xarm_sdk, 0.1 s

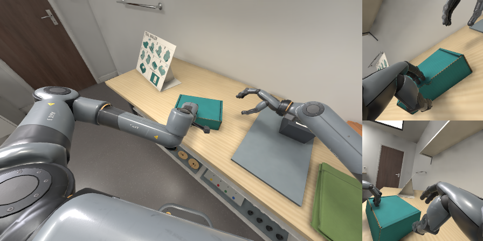R 604 -156 944, 14 71 -69, 75 38 54, 61, tips 16 8 123, 27 85 125, 6 85 125, -16 86 121. L 520 61 878, 30 -1 -95, -95 2 -30, 51, tips 16 -13 124, 27 -81 125, 6 -81 125, -16 -81 121. Base. Camera 126 19 1317, 63 16 -76, 24 -97 0
right.set_servo_cartesian([604.4, -156.0, 944.2, 142.2, -28.9, 137.1])
right.set_gripper_position(541)
right.move_thumb(16.4, 7.8, 123.4)
right.move_index(27.1, 85.5, 124.7)
right.move_middle(5.6, 85.4, 124.6)
right.move_ring(-16.0, 85.5, 121.2)
left.set_servo_cartesian([520.3, 60.7, 878.0, -162.6, -0.1, -91.3])
left.set_gripper_position(453)
left.move_thumb(16.5, -13.4, 123.6)
left.move_index(26.7, -81.1, 124.8)
left.move_middle(5.6, -81.0, 124.9)
left.move_ring(-15.6, -80.6, 121.0)
base.move(0.0, 0.0, 0.0)

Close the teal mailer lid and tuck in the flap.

right.set_servo_cartesian([585.2, -203.7, 945.8, 140.3, -24.2, 137.0])
right.set_gripper_position(332)
right.move_thumb(16.4, 20.8, 123.4)
right.move_index(26.1, 73.5, 124.8)
right.move_middle(5.6, 73.4, 124.6)
right.move_ring(-15.0, 73.5, 121.2)
left.set_servo_cartesian([520.4, 69.5, 901.9, -162.0, -0.4, -94.3])
left.set_gripper_position(375)
left.move_thumb(16.5, -17.6, 123.6)
left.move_index(26.8, -77.0, 124.8)
left.move_middle(5.6, -76.0, 124.9)
left.move_ring(-15.6, -75.6, 121.0)
base.move(-0.1, 0.0, 0.0)
